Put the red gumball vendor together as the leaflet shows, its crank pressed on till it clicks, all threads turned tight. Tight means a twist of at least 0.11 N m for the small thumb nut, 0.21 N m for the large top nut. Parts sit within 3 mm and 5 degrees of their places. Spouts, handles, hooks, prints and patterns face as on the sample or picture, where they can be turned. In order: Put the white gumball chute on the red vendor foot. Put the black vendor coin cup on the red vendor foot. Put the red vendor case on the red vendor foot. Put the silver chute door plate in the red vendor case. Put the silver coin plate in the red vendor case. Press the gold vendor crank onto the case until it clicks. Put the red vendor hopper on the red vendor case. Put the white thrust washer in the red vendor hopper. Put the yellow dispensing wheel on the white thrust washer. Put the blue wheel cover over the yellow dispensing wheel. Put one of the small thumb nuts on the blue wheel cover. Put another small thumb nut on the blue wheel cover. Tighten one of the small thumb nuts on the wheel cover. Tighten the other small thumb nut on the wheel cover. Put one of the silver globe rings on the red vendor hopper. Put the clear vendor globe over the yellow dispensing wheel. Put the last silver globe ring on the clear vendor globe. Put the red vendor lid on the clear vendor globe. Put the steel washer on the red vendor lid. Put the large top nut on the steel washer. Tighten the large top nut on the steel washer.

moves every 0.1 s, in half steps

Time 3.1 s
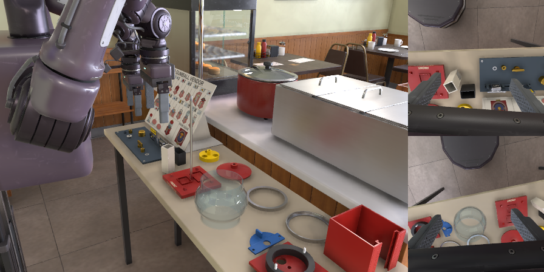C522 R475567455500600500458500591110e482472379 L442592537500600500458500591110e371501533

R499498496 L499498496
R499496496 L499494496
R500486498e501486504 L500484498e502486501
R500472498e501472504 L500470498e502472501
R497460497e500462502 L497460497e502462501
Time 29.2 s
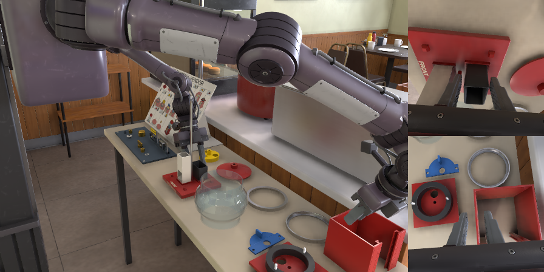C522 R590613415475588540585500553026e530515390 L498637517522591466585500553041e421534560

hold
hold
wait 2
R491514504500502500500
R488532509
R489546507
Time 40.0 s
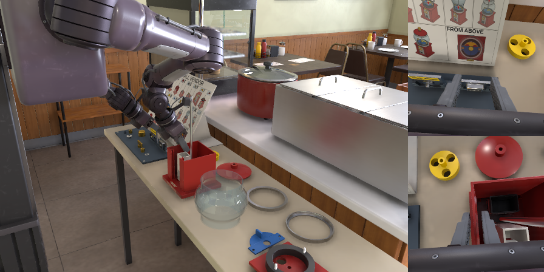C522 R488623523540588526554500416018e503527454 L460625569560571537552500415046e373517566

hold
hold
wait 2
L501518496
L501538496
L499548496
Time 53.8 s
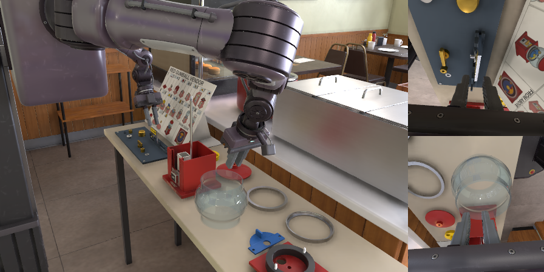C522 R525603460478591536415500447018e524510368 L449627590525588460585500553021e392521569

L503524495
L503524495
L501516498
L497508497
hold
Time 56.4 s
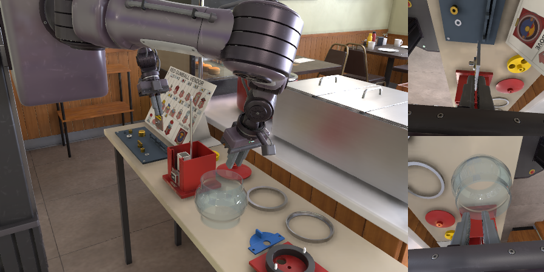C522 R525603460478591536415500447018e524510368 L461605560525589461585500553004e378513568

L534468400
L535470402e516498504
L537470402e529502507
L537470402e535504508
L534474400
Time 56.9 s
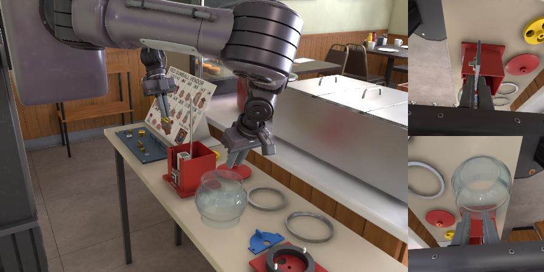C522 R525603459478591536415500447018e524510368 L471597533525589461585500553004e382513569

L534476400
L534478400
L534482400
L533494405
L531510412
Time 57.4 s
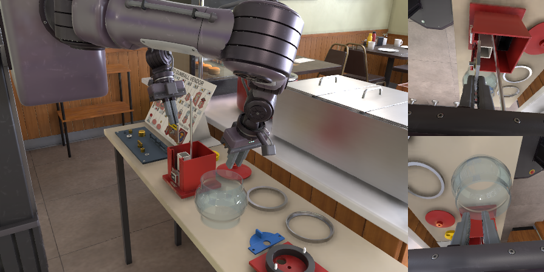C522 R525603459478591536415500447018e524510368 L481594507525589461585500553004e398518570

L519526444e552522493
L507536478e524514496
L499524496
hold
L496498501
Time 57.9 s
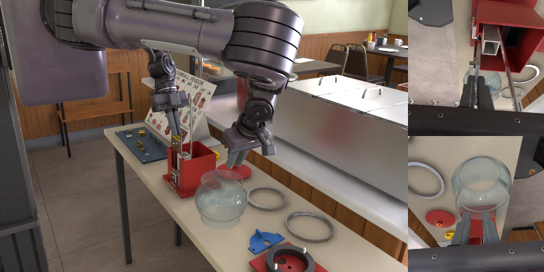C522 R525603459478591536415500447018e524510368 L483600501525589461585500553004e405522568

hold
hold
L498506499498500500500
L496514501
L496516501
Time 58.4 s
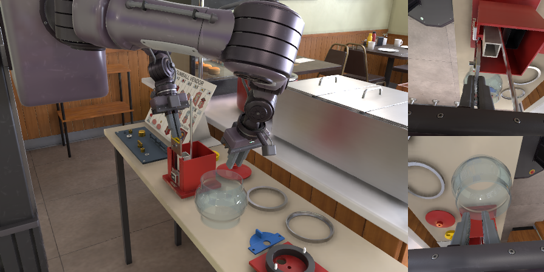C522 R525603459478591536415500447018e524510368 L483602501525588460585501553004e405522568

L498512500
L498506499
hold
hold
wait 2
L496498501
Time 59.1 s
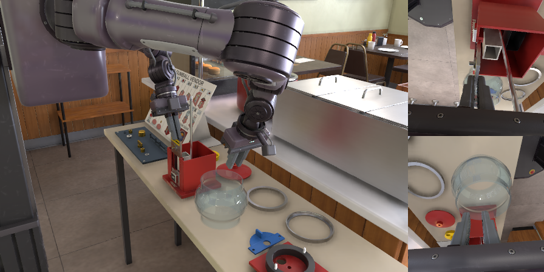C522 R525603459478591536415500447018e524510368 L483604501525588460585500553004e405523568

hold
hold
hold
L498518500
L498538500
L498548499
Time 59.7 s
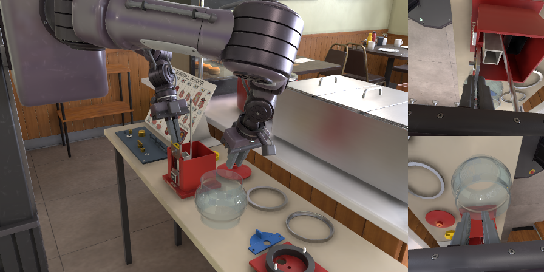C522 R525603459478591536415500447018e524510368 L483608501525588460585500553004e405525568

L498548500
L498538500
L498524499
L498514499
L498510499
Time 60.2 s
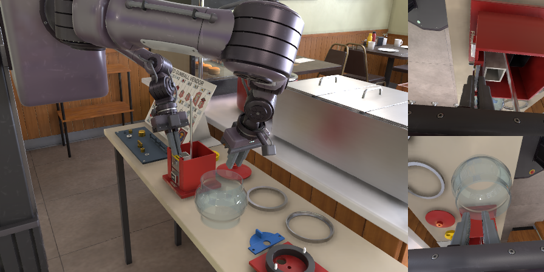C522 R525603459478591536415500447018e524510368 L483618501525588460585500553004e406529566

L498504500
hold
hold
L498500500500500498510
L498500500500500498507
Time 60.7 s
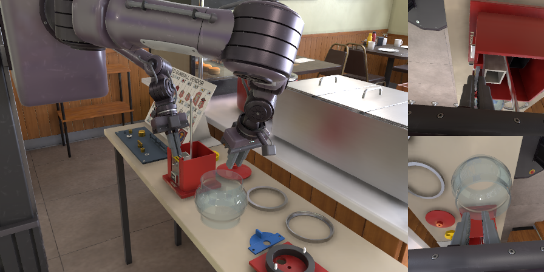C522 R525603459478591536415500447018e524510368 L483618502525588460585500553004e406529566

hold
hold
L498498499
hold
hold
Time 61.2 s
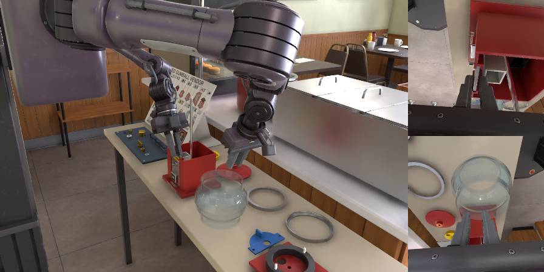C522 R525603459478591536415500447018e524510368 L483618502525588460585500553011e406529566

hold
hold
L495480503
L490460511500498502500
L483450523499488511500
L472454536497478519540e484468510
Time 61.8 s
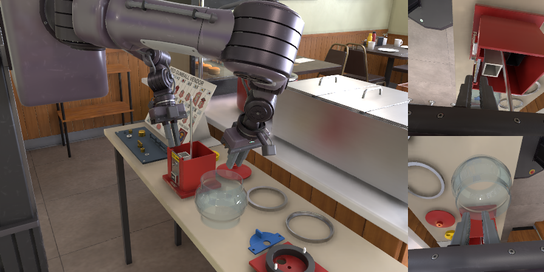C522 R525603459478591536415500447018e524510368 L480610505523589461581505559011e403526567

L466474552498470523540e480470509
L459500564499466527540
L456516569499466529540
L456524569499466529540
L455528567501464527529
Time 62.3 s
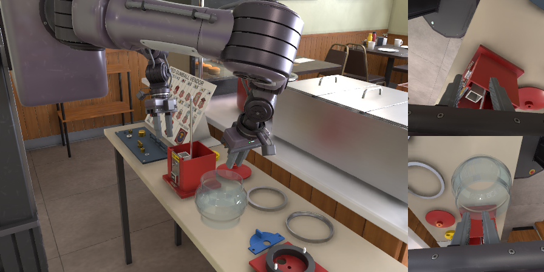C522 R525603459478591536415500447018e524510368 L469612524511593465554524581050e396521569

L455530567503464526500
L457530567505464526500
L457532565505464526500
L457532565506464525500
L457532565506464525500
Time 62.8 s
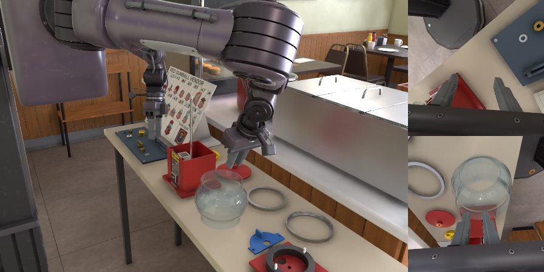C522 R525603459478591536415500447018e524510368 L457621542499596471516529594057e392521569

L457532565508464525500e508500500
L459532564508462525500
L459530564510462524500
L457532565510464524500
L457530565512464522500
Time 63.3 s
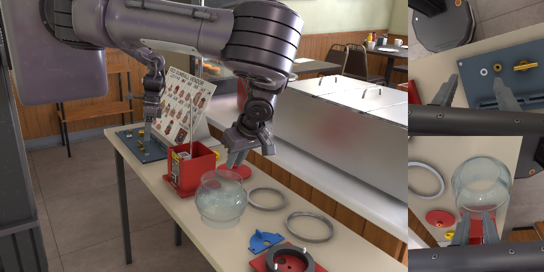C522 R525603459478591536415500447018e524510368 L446630561486596476475520595057e394523568

L459528564514464521500
L461526564514466521500
L462524559513468519500
L469518547512474515500
L477510533509482510500
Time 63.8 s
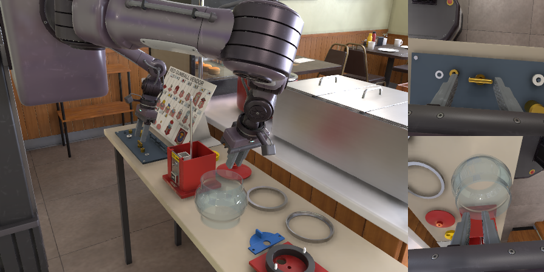C522 R525603460478591536415500447018e524510368 L436637577475595482447502585057e398526568

L487504516505490505500
hold
hold
hold
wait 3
L501498496
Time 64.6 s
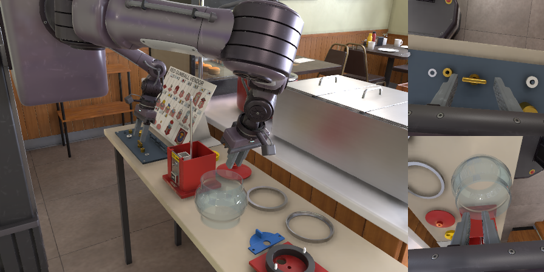C522 R525603460478591536415500447018e524510368 L435637578475595482444500583057e399527567

hold
hold
hold
L500512498500506500500
L500526498500510500500
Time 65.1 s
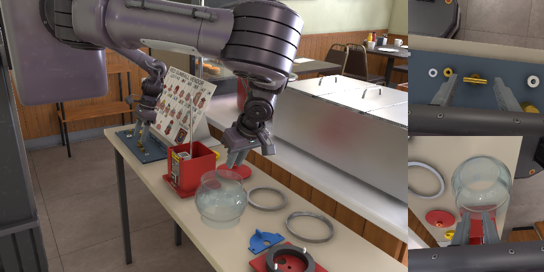C522 R525603459478591536415500447018e524510368 L436638578474595483446501584057e399527567

L500530498500508500500
L500526498e523510494
L500514498
L500504498502500500500
hold
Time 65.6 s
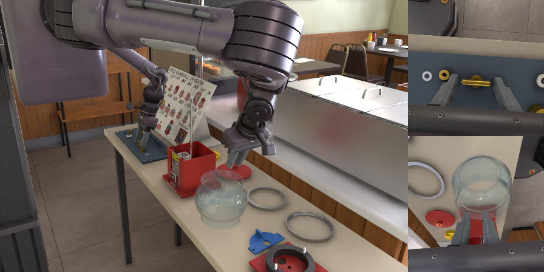C522 R525603460478591536415500447018e524510368 L436644577474595484449500586057e403530566

L498498499500500500460
L498496499500500500460
L500498498500500500460
hold
L498498499
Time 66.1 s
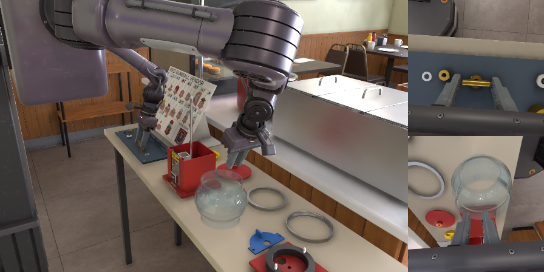C522 R525603459478591536415500447018e524510368 L436644577474595484449500586044e403530566

L498498499500500500460
L498498499502500500490
L500498498502500500490
L500498498500500500490
hold
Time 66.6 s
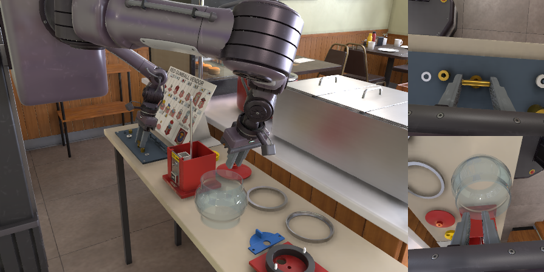C522 R525603459478591536415500447018e524510368 L436644578474595484449500586043e403530566

hold
hold
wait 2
R491502521500500500508 L499478496503500495500
R481506546 L502460493506500490500
R472508569502500500500 L508456475510500483500
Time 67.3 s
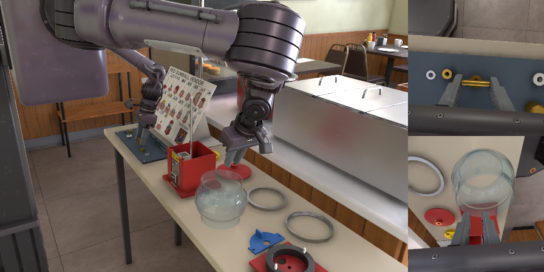C522 R523604465478591536415500447019e526511372 L436640577477596486449500586043e398526567

R470512584502500501500 L513460453516500475500
R469512588502500501500 L519468437519500470500
R468512587e515514583 L521478429517500469500
R468512587504500501500 L524486426517500469500
R471512588 L524490426517498469500
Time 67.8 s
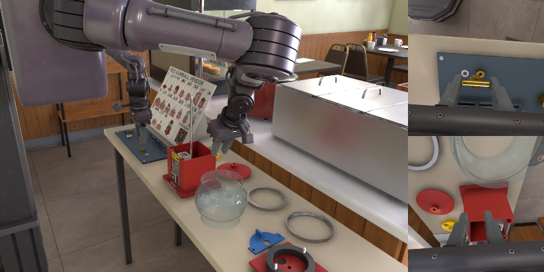C522 R515608489477590538415500447026e530516394 L442633561503600503449499586043e379520567

R468512587 L524492426517498469500
R468512587502500500500 L524492424519500468500
R470512584502500501500 L522492424519500468500e494506493
R472510575502500501500 L522492426519500470500
R481508554 L522494434516500473500
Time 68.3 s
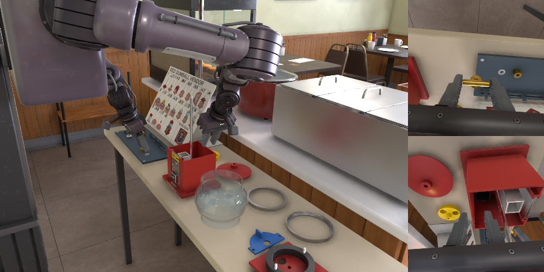C522 R506612513475589539415499447026e527522416 L448631541531593520448499585043e374521565

R488504534502500500500 L520496439514500476500
R492502518 L519494444514500476500
R496500507502500500500 L517494446514500476500
L518494450515502478500
L520494448515500478500e548588469
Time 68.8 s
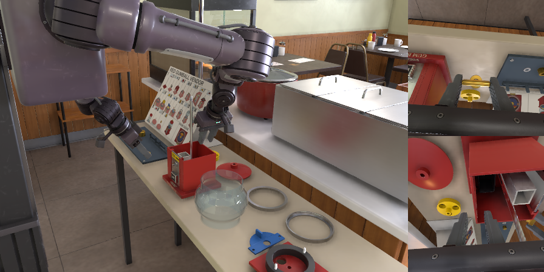C522 R505613519475589540415500447026e526523422 L453630526550581531448499585043e381535562

L521494443516500473500e540604448
L520494439518500473500e528606431
L522492441516498473500e505594422
L521492445514498476500e467578413
L522492447515500478500e442566403
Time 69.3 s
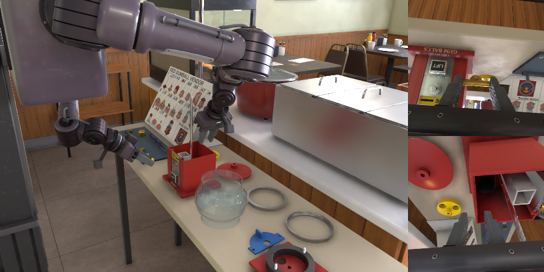C522 R505613519475588540415500447026e526523422 L459629511567562541448500585043e383560543

L526492442518500473500e445558390
L534490438519500468500e467552387
L544490445519500470500e488542398
L550492462516500473500e504530418
L547494488510500481500e504516451
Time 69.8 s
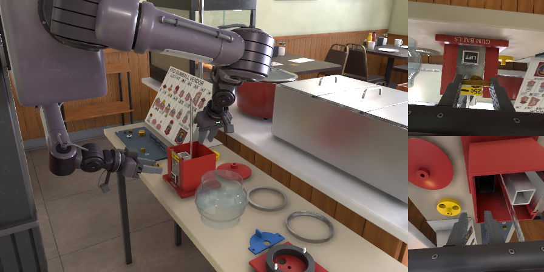C522 R505612519475588540415500447026e526523422 L469627497579536550447500585043e375573516

L533496508506500490500e501506479
L515498509e501502496
hold
hold
hold
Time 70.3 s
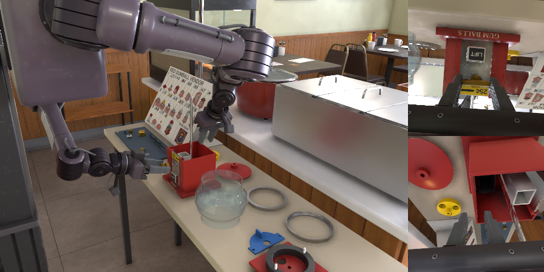C522 R505613519475588540415500447026e526523422 L474627498581531551447500585043e375574513

hold
hold
R500500498
R501500496
hold
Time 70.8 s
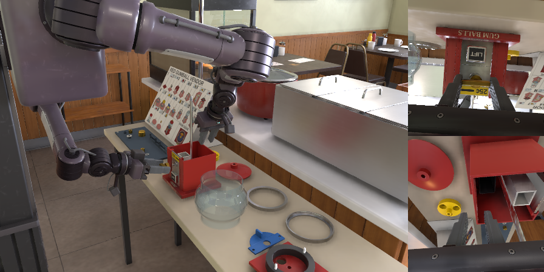C522 R505613519476588540415500447026e526523421 L474627498580531551447500585043e376574513

hold
R498498499
hold
R498510499 L505498503
R500528498e496510507 L514498507500502498500e500500498
R501542496e492516508 L517498508e497500495
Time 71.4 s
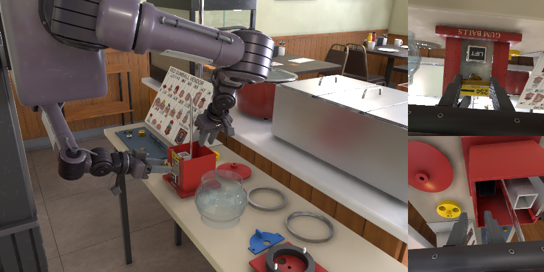C522 R505616518475588540415500447026e525525422 L475626499581531550447500585043e375574513

R499548496e490522509 L514498505e497500495
R498542499e488522511 L511498503e499500494
R498532499e492516508 L507498504e499500494
R500518498500502500500 L505498503e499500496
hold
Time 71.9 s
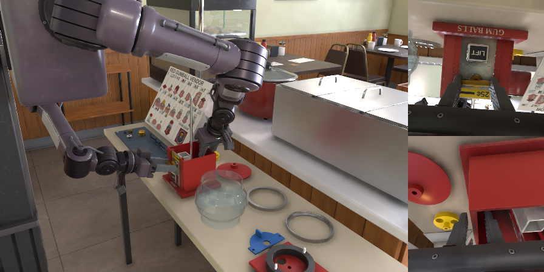C522 R505626518475588540415500447026e523529424 L478626500581531550448500585043e374574511

hold
hold
R498498499500500500474
hold
hold
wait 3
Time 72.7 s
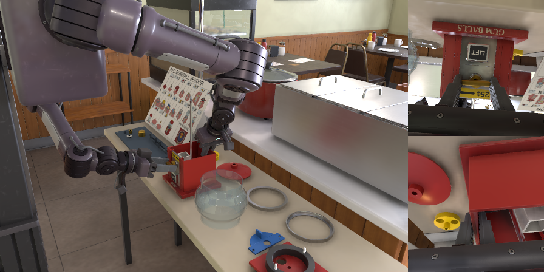C522 R505626518475588540415500448004e523529424 L478626500581531550448501585043e374574511

hold
hold
L500500500
L502500501e499502494
R497498497 L505498503e496500491
R495498495 L509498504e498500492
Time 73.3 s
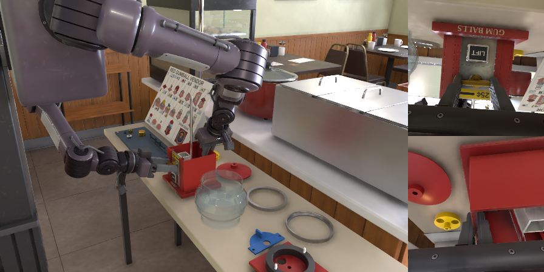C522 R505626518476588540415500448004e523529424 L479627501581531550448501585043e373574510

R490498494 L512498507e500502494
R488498493 L517498510
R485498491 L522498515
R483500490 L525498516
L528498520
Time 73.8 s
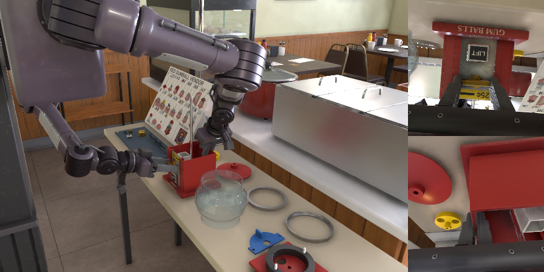C522 R505626518476588540415501448004e523529424 L479627500581532549448501585043e372574509

R481500490
R483500490 L525496518
R486500493 L520496513
R490500494 L513496509
R493500496 L505496503
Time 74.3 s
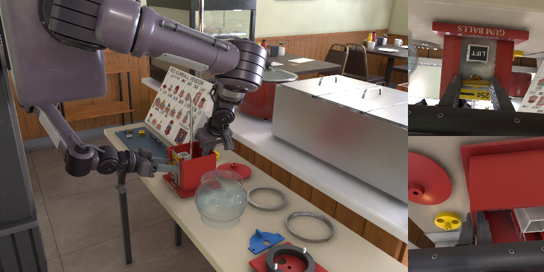C522 R505626518476588540415500448004e523529424 L479627501581532549448501585043e372574509

R497498497 L500496500
R498498499 L498498499
L495498497
hold
hold
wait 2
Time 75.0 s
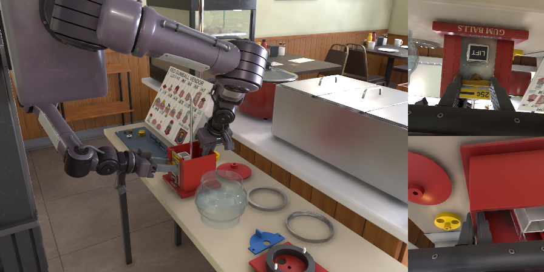C522 R505626518475588540415500447004e523529424 L478626500581531550448501585043e372574509

hold
R498498499 L496500499
hold
hold
R496498499 L490498494
R495498497 L483498490
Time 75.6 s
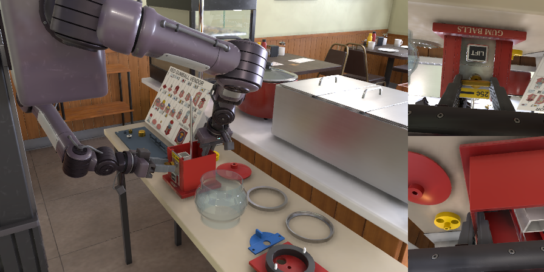C522 R505626519475588540415500447004e523529424 L477626500581531550448500585043e371574509

L485498491
hold
hold
hold
hold
hold
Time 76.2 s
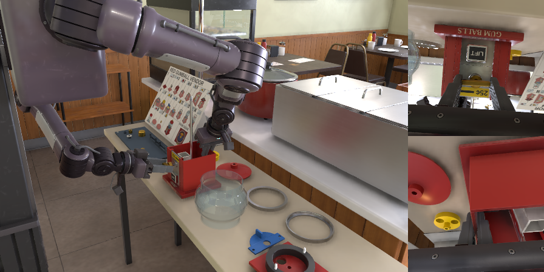C522 R505626518475588540415500448004e523529424 L476626499581531550448500585043e370573508

L501498498
hold
hold
L498500499
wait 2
L502498501
L507498504
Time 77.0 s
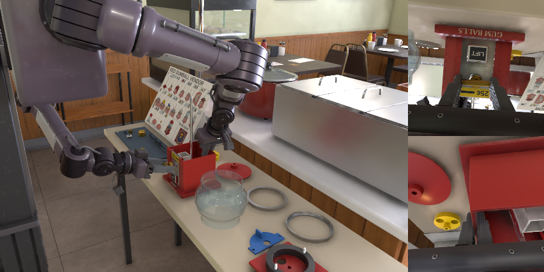C522 R505626518475588540415500448004e523529424 L477627499581531550448501585043e371573508

L510498506
L507500504
hold
hold
hold
L502498500
